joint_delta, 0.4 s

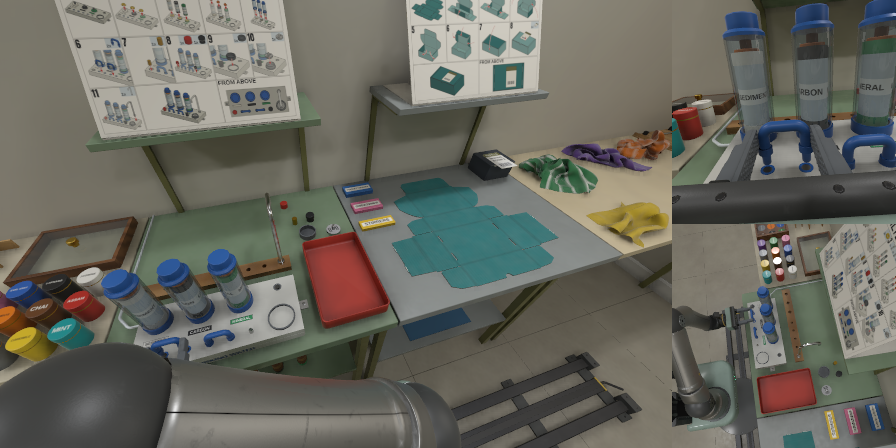R joints -83 38 4 128 -96 91 165, 290 395 78, 100 2 0, 2 -100 0, 53. Torso joints 447. Base. Camera 12 128 603, 70 -20 -69, -28 -96 0

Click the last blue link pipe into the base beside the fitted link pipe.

R500504500498500500507490 B500500500
